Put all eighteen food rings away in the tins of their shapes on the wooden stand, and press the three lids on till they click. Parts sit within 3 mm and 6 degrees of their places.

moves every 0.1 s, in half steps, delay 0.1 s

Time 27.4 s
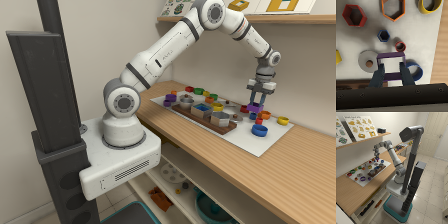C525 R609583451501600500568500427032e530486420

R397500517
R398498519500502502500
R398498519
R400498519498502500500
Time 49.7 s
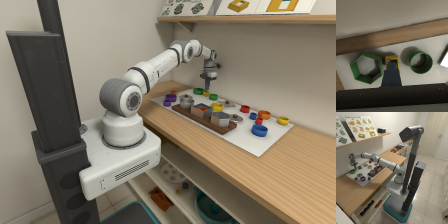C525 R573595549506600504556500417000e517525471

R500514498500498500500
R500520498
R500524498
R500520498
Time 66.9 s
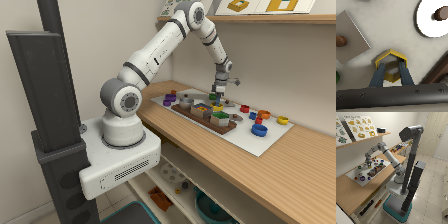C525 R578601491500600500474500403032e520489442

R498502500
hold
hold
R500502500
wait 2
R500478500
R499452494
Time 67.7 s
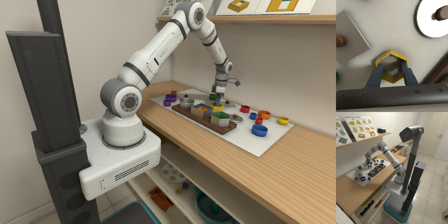C525 R577601491500600500474500403041e520489442

R495428475500492500500
R490420451500482500500
R487434425500476500500
R481456406498474500500
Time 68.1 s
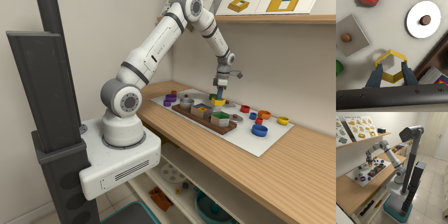C525 R576588485500600500481500402041e515481435

R478478394498474500500
R478490392500474500500
R478496392500474500500
R478500394498476500500
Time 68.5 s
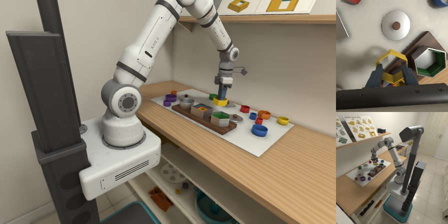C525 R572582463500600500500500400041e507471422

R481504406498480500500
R485506426498484500500
R490512453
R496516478500496502500
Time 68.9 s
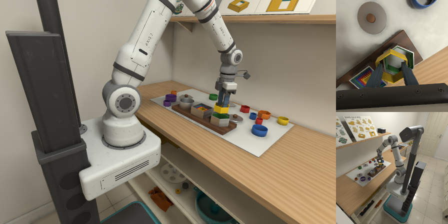C525 R568583443500600500516500401041e503466412

R501512494
hold
hold
hold
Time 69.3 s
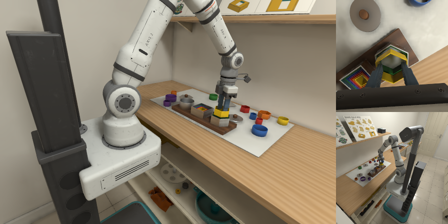C525 R567585440499600500518501402041e504466412

hold
R498510500
R498520500
R498526500
R500528500
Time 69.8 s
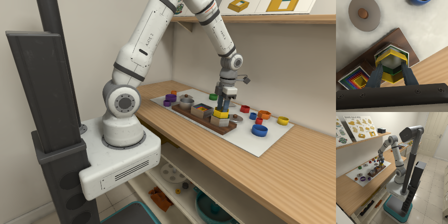C525 R567587440499600500518500402041e505466412

R500532498
R500534498
R500526498
R500516500
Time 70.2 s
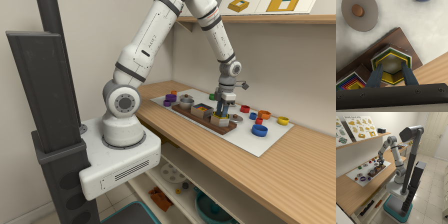C525 R567594440499600500518500402041e509469414

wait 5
R500502500
hold
hold
R500502500500500500497
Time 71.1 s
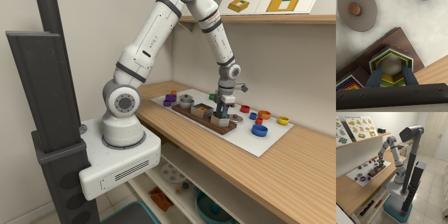C525 R567596440500600500518500402041e510470414

hold
hold
hold
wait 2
R500488500500500500485
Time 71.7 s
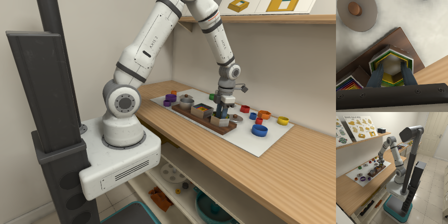C525 R567596440500600500518500402038e510470414

R500470500
R511456504500498498500
R531450512500494498500
R556456523500490500500
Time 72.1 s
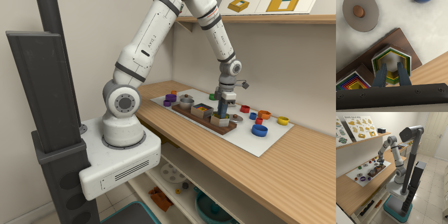C525 R568591440500600500518500402023e507468413

R578470533500486498500
R592482538502482498500
R594488540502480498500
R596494540501480496500
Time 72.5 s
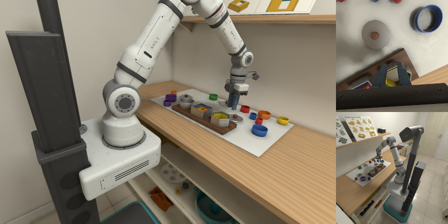C525 R584583447501600500528500404023e513472416

R596498540501480496500
R594500540501478496500
R594502540501478496500
R596504540503480495500
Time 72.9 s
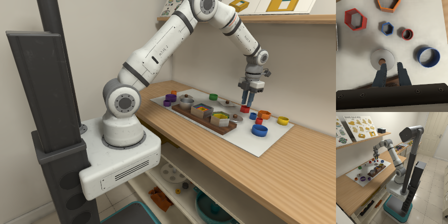C525 R604583456503600501543500410023e526484421

R595508538503480495500
R594514538502480498500
R592522538502480498500
R578532533502484498500
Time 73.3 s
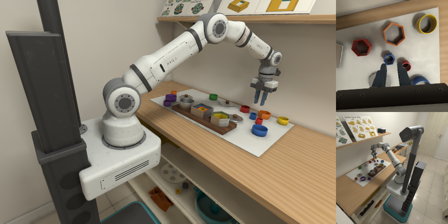C525 R625584464505600503557500418023e540502427

R558540525502488498500
R536538515502490498500
R516530507
R504518501
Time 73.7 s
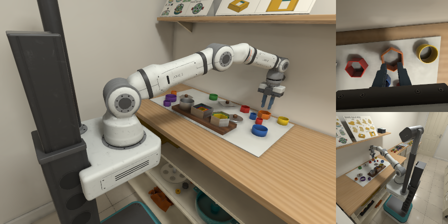C525 R638592470505600505565500424023e550525431

hold
hold
hold
hold
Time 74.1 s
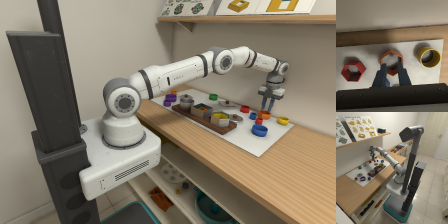C525 R639595470505600505566500424023e551527431

R498506500500498500500
R498514500
R498522500
R500526500
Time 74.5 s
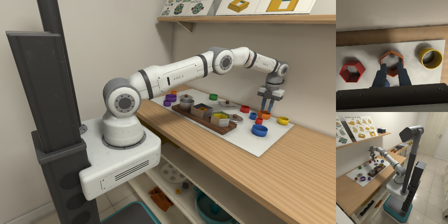C525 R638597470505600505566500425023e551527431

R500522500
R500514498500500500513
R500508498
R500504500
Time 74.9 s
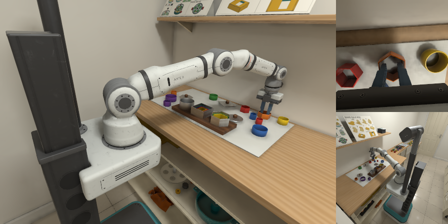C525 R638601470505600505566500425026e551528431

hold
hold
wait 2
R498478498
R493454497
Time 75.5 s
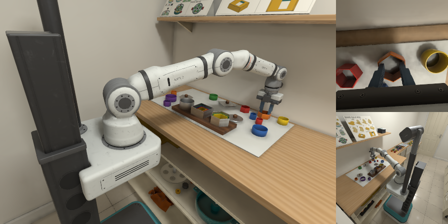C525 R638601470505600505566500425032e551529431

R473432489500506500500
R447426478500514500500
R422436467500520500500
R406456460500522500500
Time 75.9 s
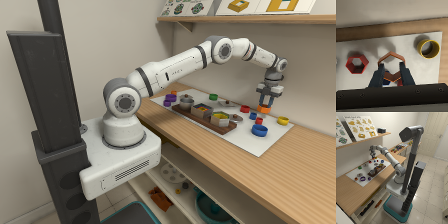C525 R635591468505600505564500423032e546513429

R399476457498522500500
R395486456498522502500
R395492456500524502500
R397496458500524502500
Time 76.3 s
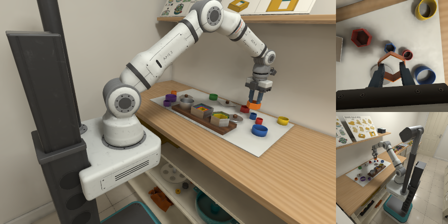C525 R611582459507600503548500412032e530487423

R397500458498522502500
R397500458498522502500
R397500456500522500500
R399502457500522500500
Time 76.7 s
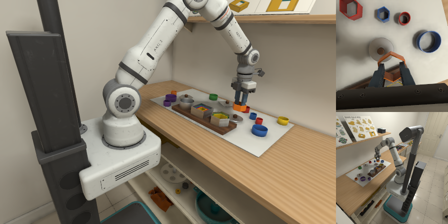C525 R589582449507600502532500405032e514473416

R411504463498518502500
R428506470498512502500
R455512481500508502500
R478516492
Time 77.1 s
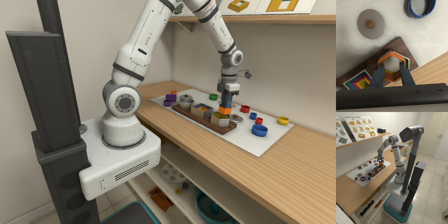C525 R570583441507600501519500402032e501465411

hold
R500504500
hold
hold
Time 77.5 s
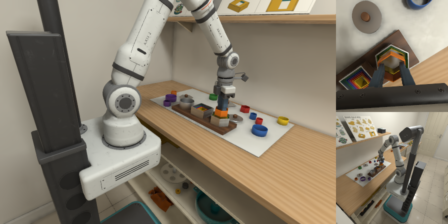C525 R567585440507600501517500402032e501464411

hold
R500508500
R500518498
R500526498
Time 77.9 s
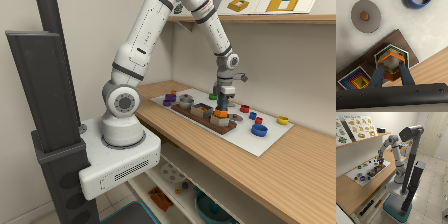C525 R567587440507600501517500402032e501465411

R500530498
R500532500
R500532500
R500526500
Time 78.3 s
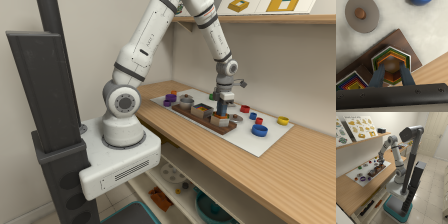C525 R567593440507600501517500402032e505467413

R500516500
hold
R500502500
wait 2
R500502500500500500497
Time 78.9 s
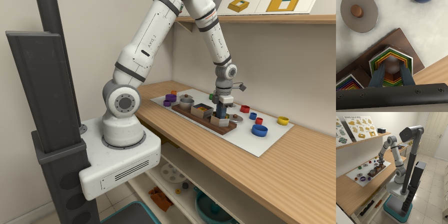C525 R567596440507600501517500402032e508468414

hold
hold
hold
R500488500500500500485
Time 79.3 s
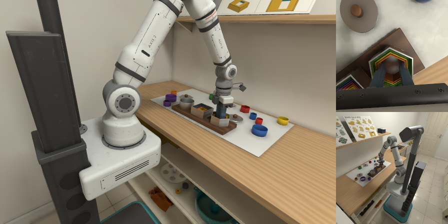C525 R567597440506600501518500402029e508468414

R502468500
R510454508
R528452525
R548460543498502502500
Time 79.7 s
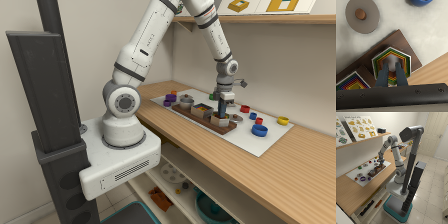C525 R568591441507600501518500402014e505467413

R565474560499504504500
R575484568499504504500
R578492572500504502500
R578496572500504502500
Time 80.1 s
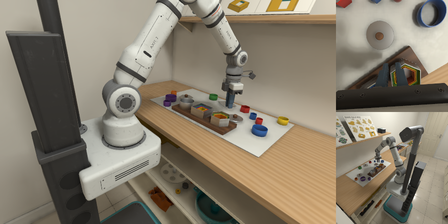C525 R579584451504600501516500401014e511472418

R578500572501504504500
R578502572501504504500
R578506572500504502500
R578510570500504502500
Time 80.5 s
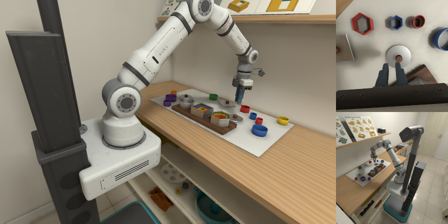C525 R598584468501600500512500401014e524485428

R578518570500504500500
R568528562500504500500
R551538549
R533540530502502498500
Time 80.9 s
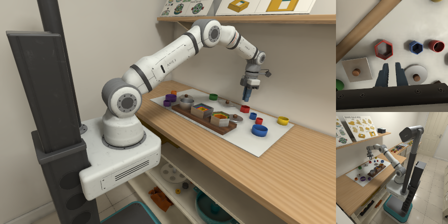C525 R614588483499600499509499400014e537506438

R515532513
R505518503
R500506500
hold
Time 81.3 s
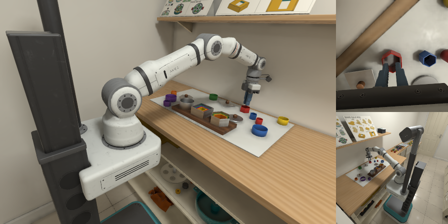C525 R618595487500600500508500400014e541516441

hold
hold
hold
R500508498
R500516498
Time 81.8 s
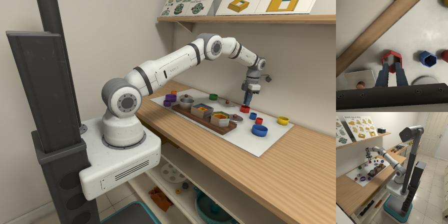C525 R618595487500600500508500400014e541515441

R500524498
R500526500
R500522500
R500514500500500500513
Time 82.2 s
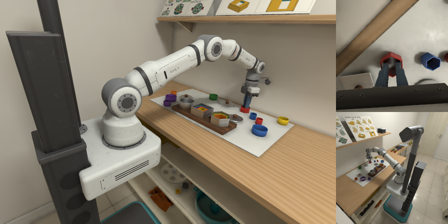C525 R618599487500600500508500400014e542517441

R500506498
R500502498
R500502500
hold
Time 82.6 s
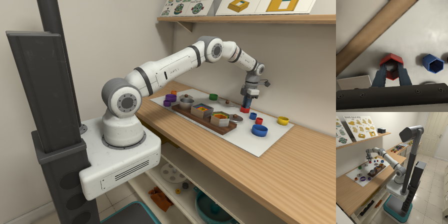C525 R619601487500600500508500400024e542518441

hold
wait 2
R500482500
R495458497
R482434483
